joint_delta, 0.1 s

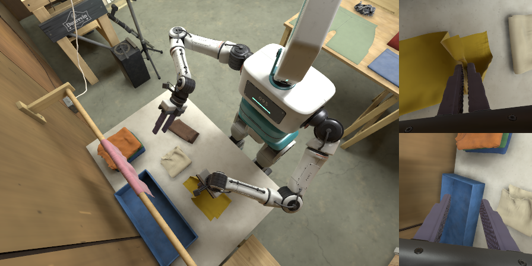R joints 92 67 -87 131 52 -73 -22, 522 -250 290, 71 2 -70, -70 -3 -71, 50. L joints 52 21 -56 91 56 -87 55, 514 42 98, 16 -27 -95, -1 -96 27, 8. Torso joints 403. Base. Camera 611 214 1152, -24 -35 -91, -78 62 -4

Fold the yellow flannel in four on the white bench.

L517451466461464482524497 B500500500
